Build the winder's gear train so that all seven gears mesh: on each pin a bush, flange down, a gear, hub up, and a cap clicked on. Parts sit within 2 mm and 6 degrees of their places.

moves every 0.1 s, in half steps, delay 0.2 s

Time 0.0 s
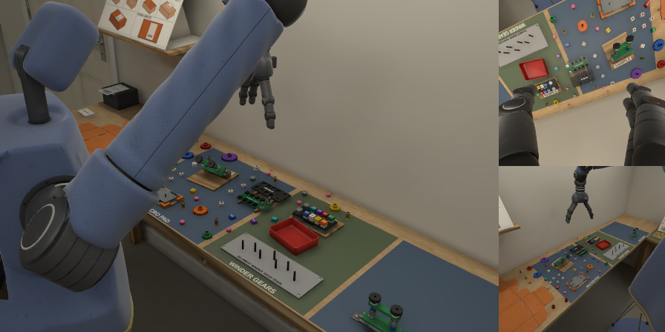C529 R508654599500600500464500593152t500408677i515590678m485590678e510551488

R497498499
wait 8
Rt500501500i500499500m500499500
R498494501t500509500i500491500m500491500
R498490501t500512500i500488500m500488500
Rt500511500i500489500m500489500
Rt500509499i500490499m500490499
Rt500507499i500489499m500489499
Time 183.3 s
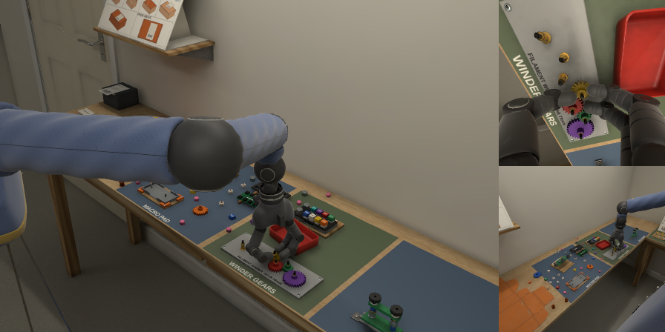C529 R519725520509599495589494546013t500481658i515518660m485515659e481599429

R498494501
R498480501m500501501e497490495
R496462502t500498500i500502500m500503500e496480496
R492450506500484500500e495476498
R483450515497462504500m500502500e496476502
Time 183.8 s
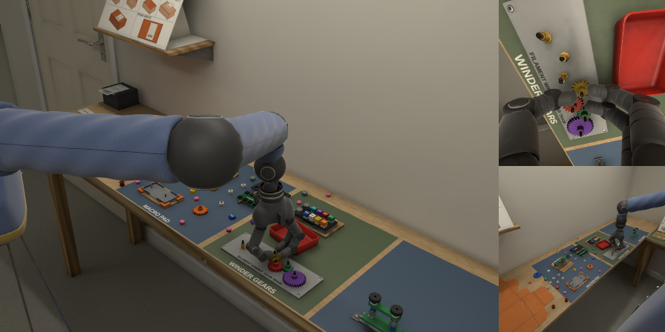C529 R519721521509599496588494547016t500480658i515518660m485518660e481597428

R465456538496438504500e503474519
R445468563495418507500e512474546
R429476582495410507500e516476559
R420484591495410507500e519480569
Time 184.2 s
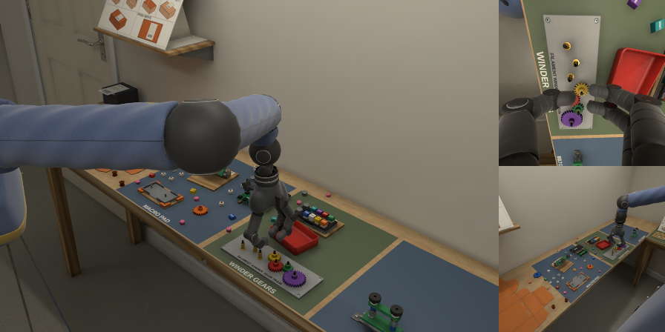C529 R513713528508600497562498578018t500479658i515519660m485519660e481590433

R415490594496412506500e518482576
R413494595497416508500e518484581
R415498594499418507500e515488584
R415500594499416507500e514490587
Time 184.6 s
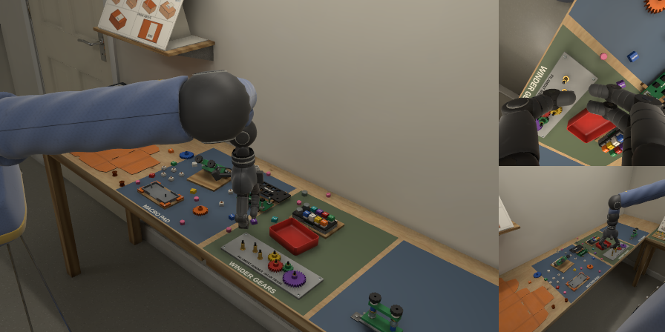C529 R496711547505600498502502600018t500479658i515519660m485519660e485585449

R416506596501416506500e512492590
R416510596501414506500
R419516589500412504500
R426522580502414504500
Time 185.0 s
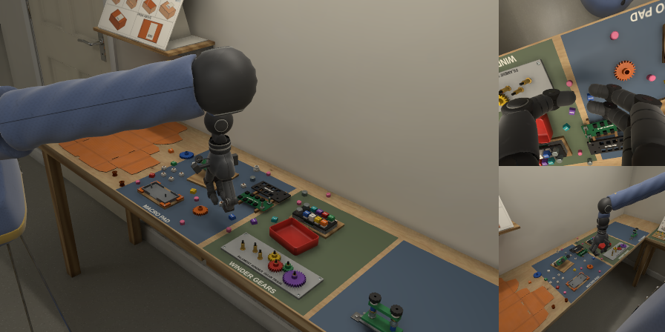C529 R478713567502600499443502582018t500479658i515519660m485519660e488583470

R444528562502422504500e502508571
R461530542501434502500
R478530522500454500500
R490532507503476501500
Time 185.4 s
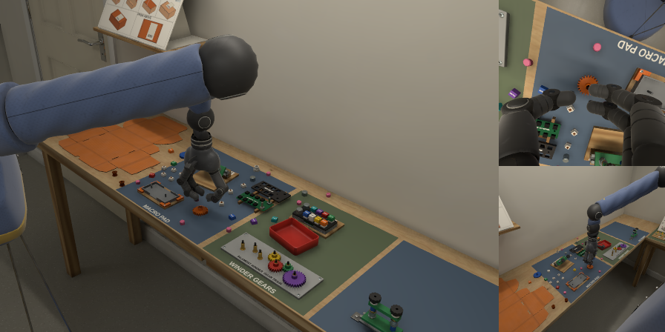C529 R466720581500600499406500534018t500479658i515519660m485519660e488583487

R498522501503492501500
hold
R496498502
hold
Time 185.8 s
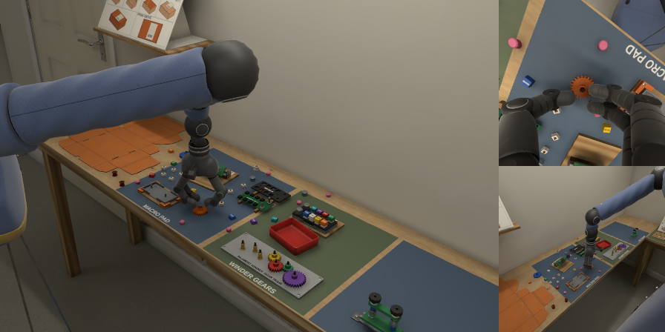C529 R465724582500600500404500528018t500479658i515519660m485519660e489587489

hold
R498498501
hold
hold
hold
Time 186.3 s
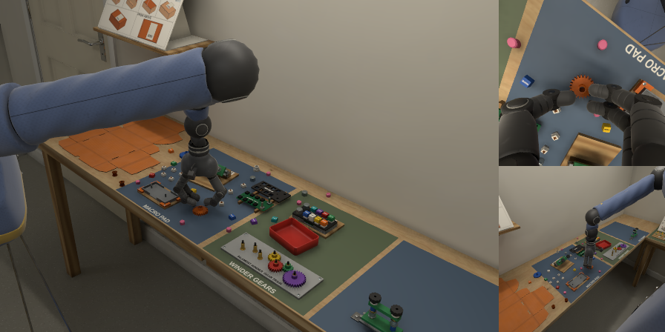C529 R465724582500600500404500528018t500479658i515519660m485519660e489587489

R498506501499504498500t500501500i500499500
R498514501499508498500t500503499i500498499m500499499
R498518501t500505500i500495500m500495500
R498514501500502500500i500495500
R498508501t500503501
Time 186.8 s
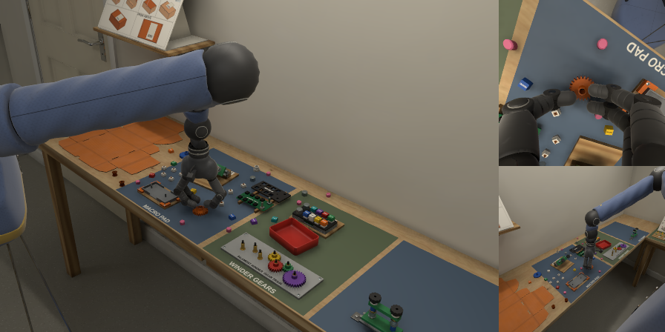C529 R465727582500600500405500532012t500482658i515517660m485517660e489589490

Rt500503500i500495500m500495500
Rt500498500i500501500m500495500
Ri500501500m500495500
Rm500495500
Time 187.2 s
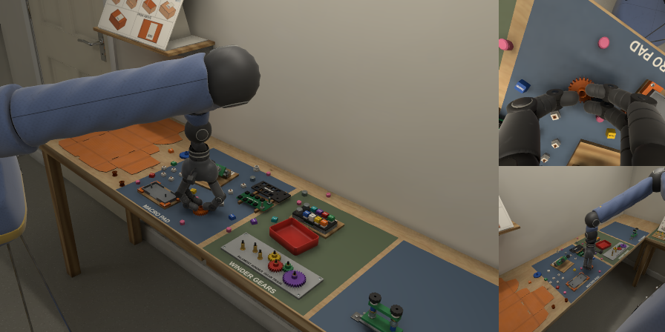C529 R465728582500600500405500532007t500484658i515514660m485512660e489590490

Rt500501500i500499500m500501500
Rt500503499i500498499m500501499
R496496502m500501499
R496486502
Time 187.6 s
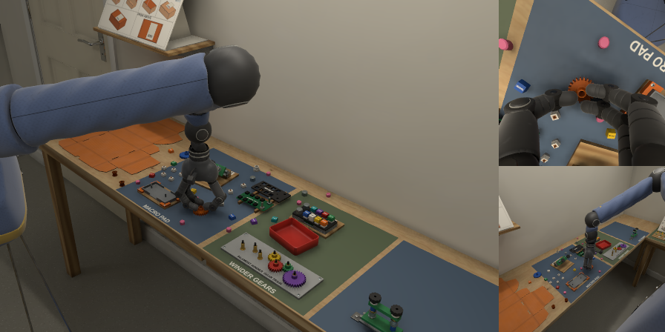C529 R465728582500600500405500532007t500483658i515515660m485510660e489590490

R498478501t500501500i500498500
R498482501
hold
hold
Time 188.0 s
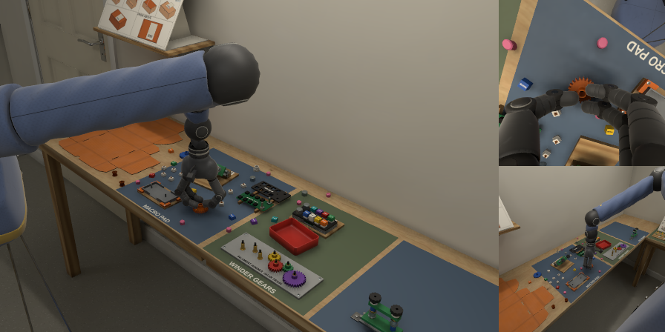C529 R465725582500600500405500532006t500484658i515514660m485510659e489588489

Ri500498499
hold
hold
R503480492500490500500e496482488
R511464481500480500500
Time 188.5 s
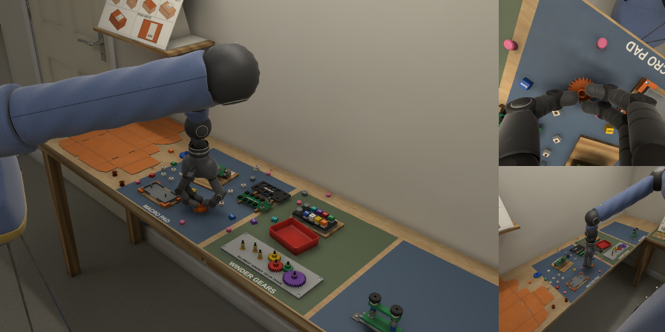C529 R465725582500600500405500532006t500484658i515514660m485510659e489588489

R526456462500472500500
R540460442500466500500
R557462422500462500500e491470411
R564468410498460501500e488472401
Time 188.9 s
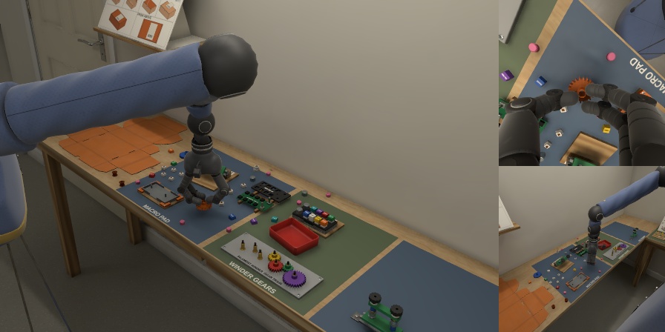C529 R471718574500600500401500513006t500484658i515514660m485510659e487581479

R569474405498458501500e485478398
R572480402500460500500e481486400
R572484402499460498500e480490402
R572488402499460498500e483514399
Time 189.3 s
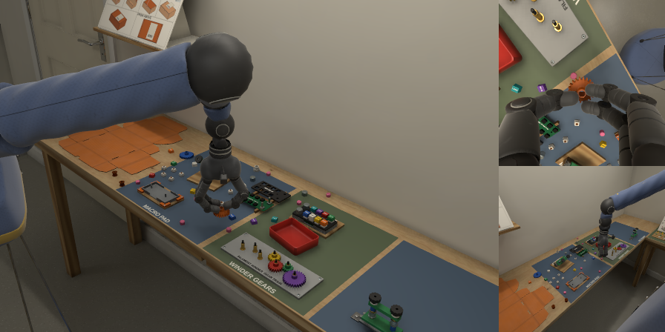C529 R486713554499600501401499483006t500484658i515514660m485510659e484576458

R570496403497458499500e486532404
R566500409497458499500e485530416
R557506422499460498500e488542426
R545512437499462498500e491544442
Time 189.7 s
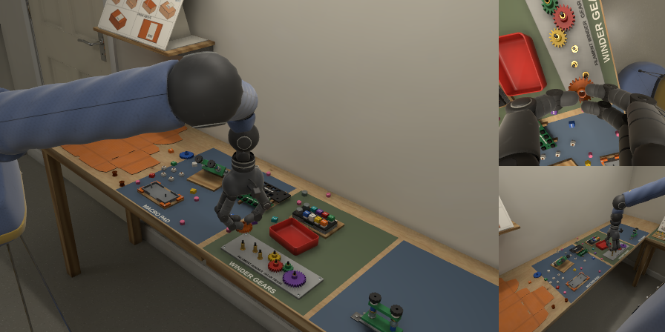C529 R501712534499600500411500455006t500484658i515514660m485510659e480579437

R527522460499470498500
R512526483499482498500
R501518497499492498500
hold
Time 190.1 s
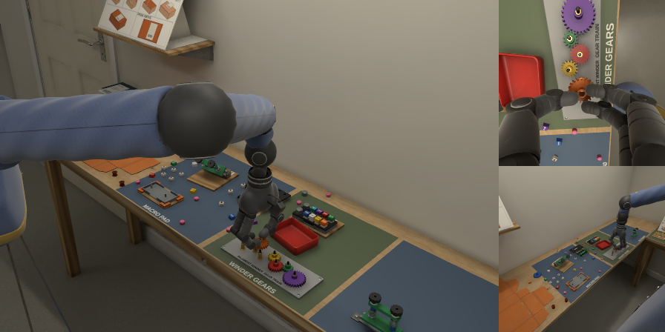C529 R508716524500600501423500436006t500484658i515514660m485510659e479586429

hold
hold
hold
hold
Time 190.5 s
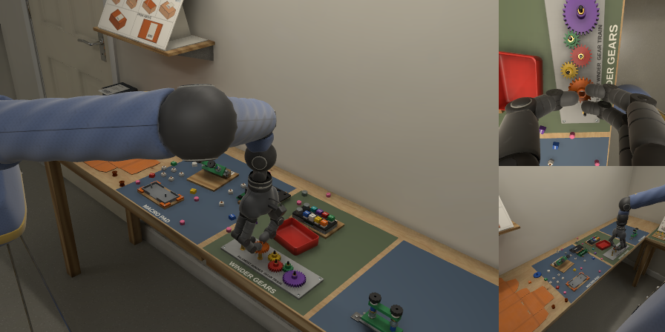C529 R508718524500600500423500436006t500484658i515514660m485510659e479586429

hold
R498500501
R498504501
R498508501
R498510501
R496510502
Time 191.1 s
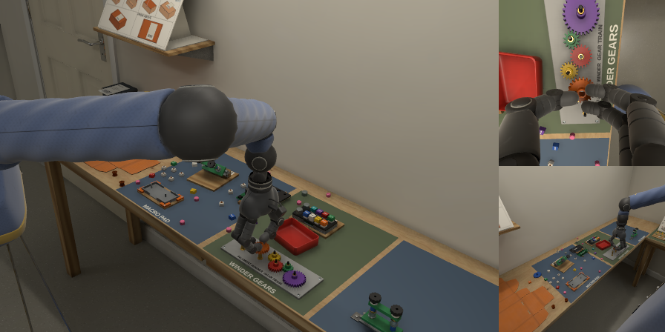C529 R508719524500600500423500436006t500484658i515514660m485510659e479587429

R496508502
R497508499
R497510499
R497512499
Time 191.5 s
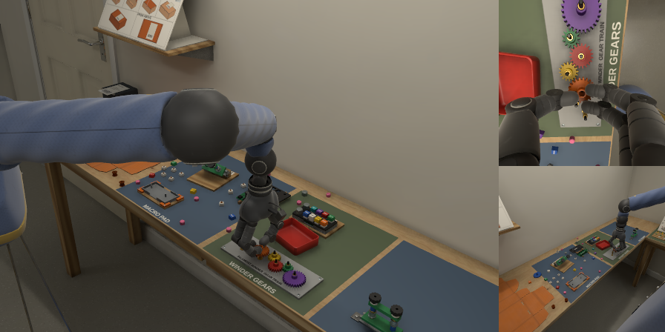C529 R508721524500600500423500436006t500484658i515514660m485510659e480589430

R496512502
R496512502
R498510501
hold
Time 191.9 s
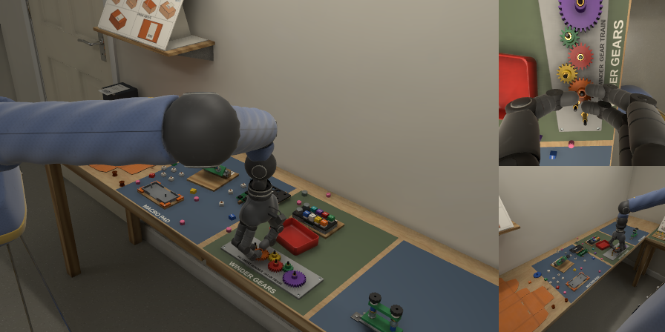C529 R508724524500600500423500436006t500484658i515514660m485510659e480590430

hold
hold
hold
Ri500499500
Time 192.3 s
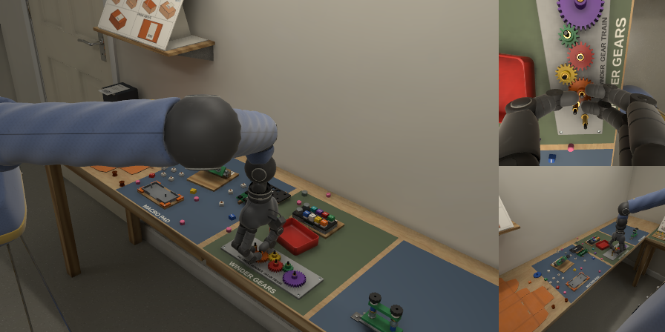C529 R508726524500600500423500436006t500484658i515514660m485510659e481591430

Rt500499500i500501500m500501500
Rt500497500i500502500m500503500
Rt500496500i500504500m500504500
Ri500503500
Rt500499500
hold
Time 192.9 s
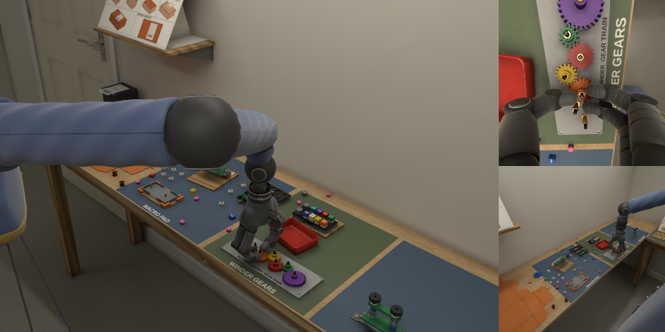C529 R508726524500600500423500436012t500480658i515516660m485513659e481591430

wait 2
R496494502
R496476502
R498456505t500499500i500502500m500505500
R496442524501510502500m500505501e498474510
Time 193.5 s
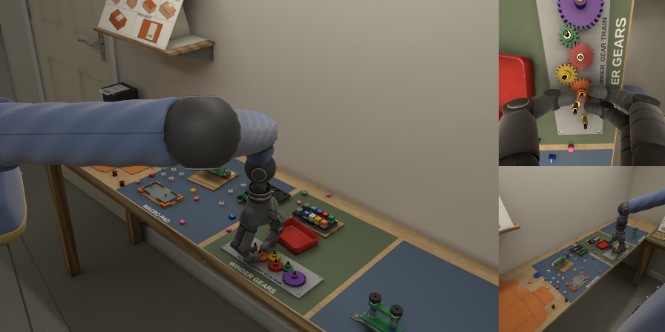C529 R508725524500600500423500436013t500480658i515518660m485514659e480590430

R494438550501520502500e505472533
R492446587501526502500e516478559
R492458614504526503500m500501500e524490584
R491468625504524503500m500501500e526494597
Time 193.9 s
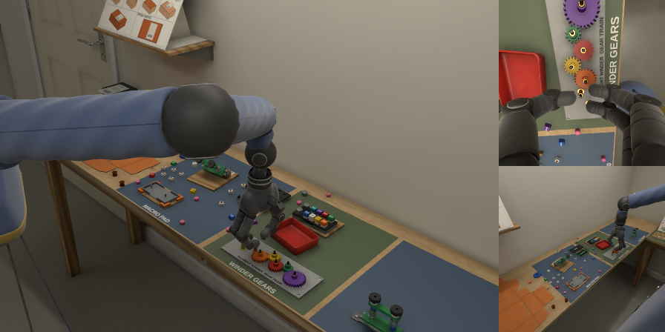C529 R508714531500600501418501443017t500479658i515519660m485518660e481584436

R492474627504524503500e523498600
R492476627504522503500e521502604
R492480627503522501500e518506603
R490482628503522501500e514508605
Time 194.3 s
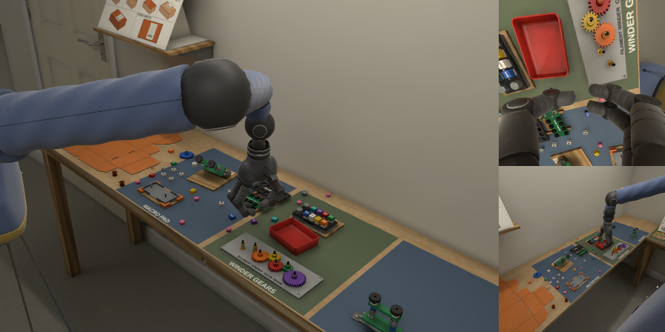C529 R506708557498600504409499459018t500479658i515519660m485519660e486583458

R493484629504520503500e511512606
R495486628504520503500e506514606
R495488628503520501500e502516611
R495490628503520501500e497518611
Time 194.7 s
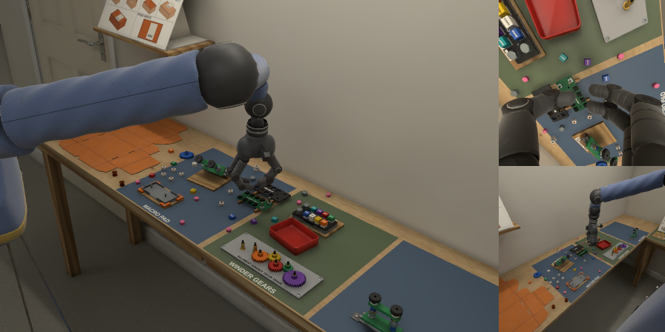C529 R505704584496600505404498474018t500479658i515520660m485519660e488584481

R495492630504520503500e492520614
R499494628503522501500
R501496627503522501500
R502500629503524501500
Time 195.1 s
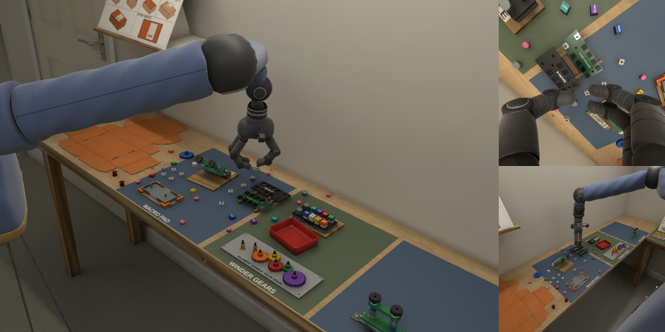C529 R505703615495600507401496491018t500479658i515520660m485519660e486587506

R508508623503524501500
R513524607501524502500
R519546582500522500500
R513568545501514497500e483552560
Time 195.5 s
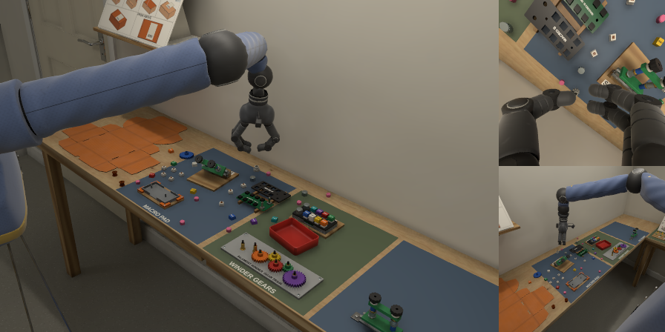C529 R507705641494599508401493508018t500479658i515520660m485519660e481594531

R504576513e496550524
R498566496
R498550496
R499526498
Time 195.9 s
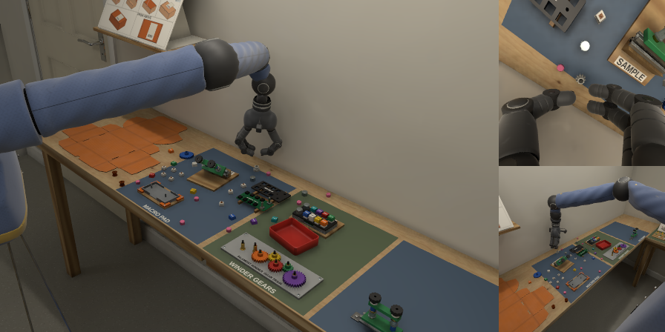C529 R509719647494599508401493514018t500479658i515520660m485519660e479604539

R497508499
R497498499500500500500
hold
hold
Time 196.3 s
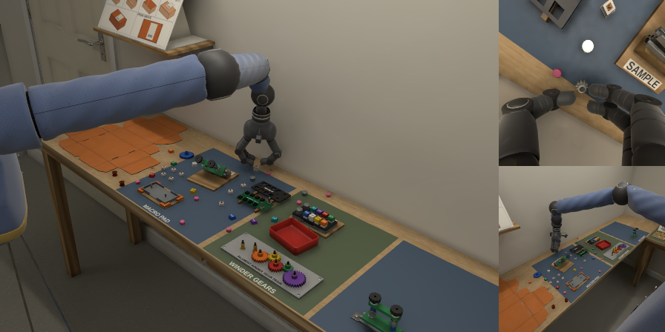C529 R509724647495599509401494514018t500479658i515520660m485519660e479606539

hold
hold
hold
hold
R497498499
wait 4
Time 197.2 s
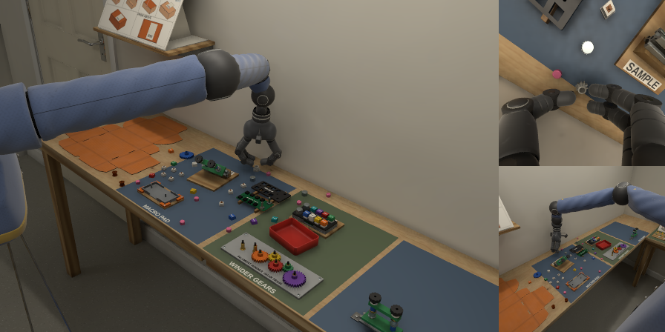C529 R509724646495599509401493514018t500479658i515520660m485519660e479606539

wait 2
R496504502t500501500i500499500m500499500
R497512504500502500500t500502499i500498499
R497516504t500505500i500495500m500495500
R498514501i500495500
Ri500496500m500495500
R497500499t500503500i500495500m500495500
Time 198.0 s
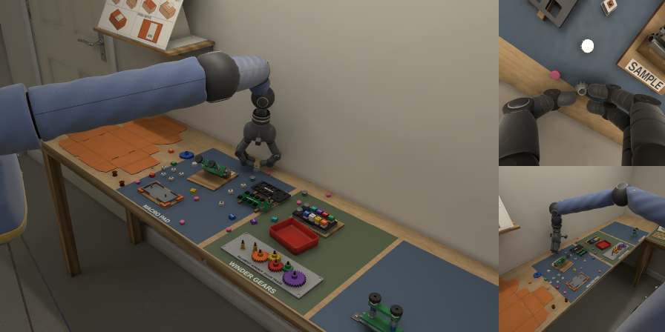C529 R509727647495599509401493515012t500482658i515517660m485517660e479608540

Rt500498500i500501500m500495500
Rt500498500i500501500m500495500
Rm500495500
Rt500502500i500498500m500500499
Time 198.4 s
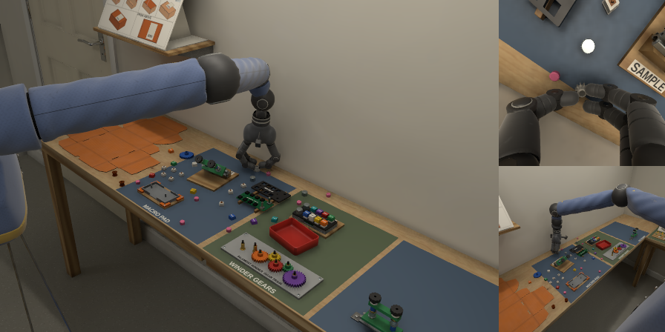C529 R509727647495599509401493515007t500483658i515515660m485511660e479609539

Rt500503499i500497499m500501499
R498496501t500504500i500497500m500498500
R498486501t500501499i500499499m500499500
R497478499t500501499m500498500
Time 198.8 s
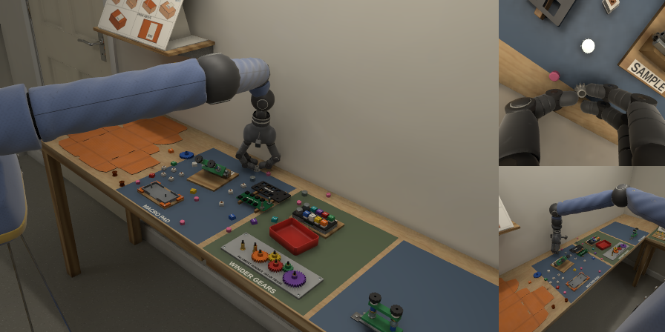C529 R509728647495599509401493515006t500483658i515514660m485510659e479609539

R497482499t500502499i500497499m500498500
hold
Rm500499500
hold
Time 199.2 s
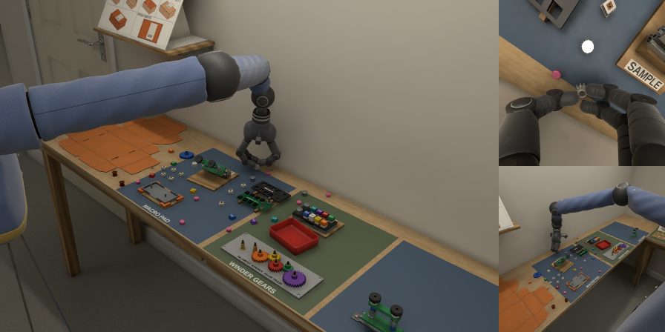C529 R509725646495599509401493515004t500484658i515514660m485507660e479607539

R496494502
R496476502
R498454501
R497430499
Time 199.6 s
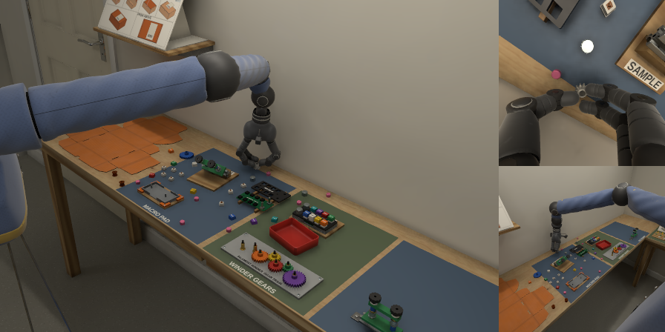C529 R509724647495599509401493515004t500484658i515514661m485507660e479606539

R497416495499500498500
R504416467496500493500
R509426433493502486500e509436455
R514448403490504485500
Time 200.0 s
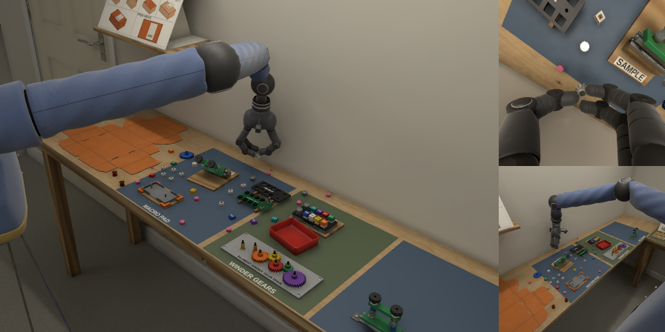C529 R509708644497600508401496515004t500484658i515514661m485507660e480596534

R513470388492508488500
R516488380496528493500e522466404
R515494378499552498500e519470399
R513498377503568501500e522496393
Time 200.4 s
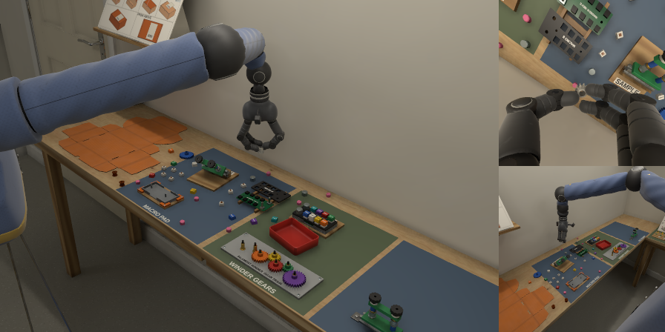C529 R512701625506600504402505520004t500484658i515514661m485506660e484585515

R511502378504574503500e519500390
R508506377504578503500e512496394
R507506380504582504500e510506390
R505508379506584504500e509522384
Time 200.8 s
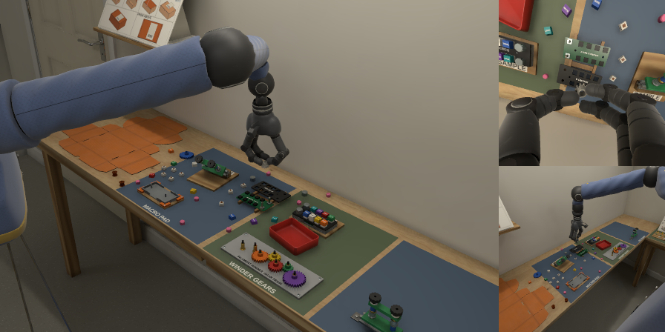C529 R516701598508600503424504565004t500484658i515514661m485506660e487582491

R504510377506586504500e505532381
R498514380506588504500e496512393
R496516381506590504500e489504394
R488518383505592502500e488516390
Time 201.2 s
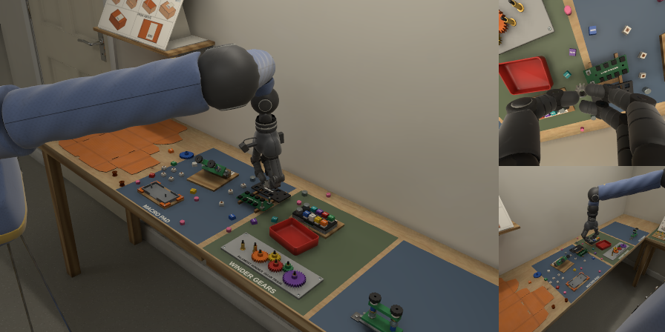C529 R517704572508600503476499597004t500484658i515514661m485506660e488586465

R484524383506592504500e486536386
R478526388506590504500e482540393
R473526397504584504500e479538399
R466524414504574503500e479536419
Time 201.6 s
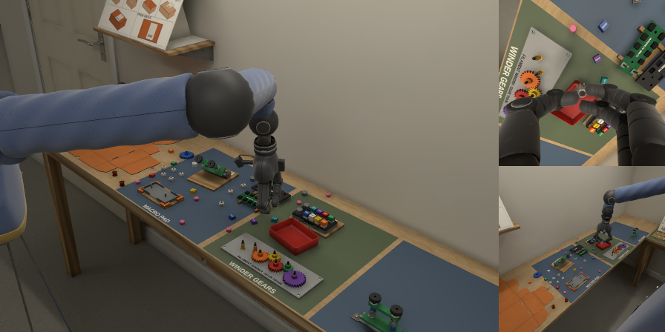C529 R515709547508600503541494591004t500484658i515514661m485506660e484590441

R464524433503560501500e481532431
R471524459503540501500e487526457
R481524480501522502500
R492516493
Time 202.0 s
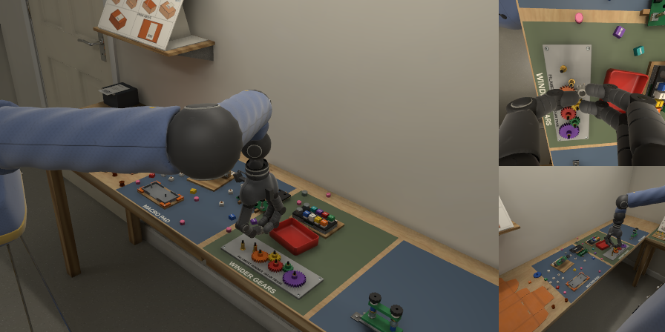C529 R508714530508600503580492559004t500484658i515514661m485506660e480596427

R497504499
hold
hold
hold
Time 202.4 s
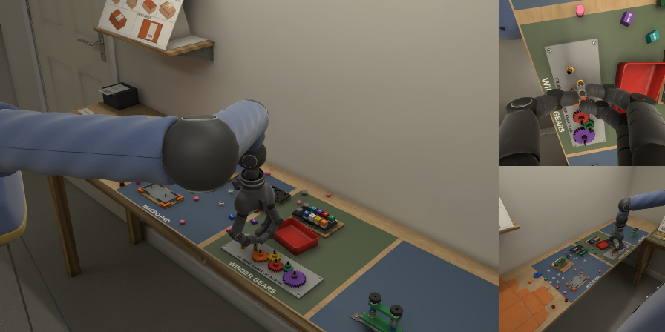C529 R507718528507600503583492555004t500484658i515514661m485506660e480598426

hold
R497498504
hold
hold
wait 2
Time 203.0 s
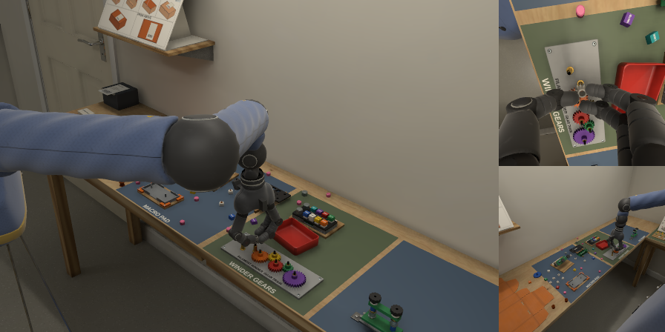C529 R507718529507600503583492555004t500484658i515514661m485506660e480598426

hold
R498496501
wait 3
R496498500500504500500
R496500500500508500500
R498506501
R498510501
R496510502
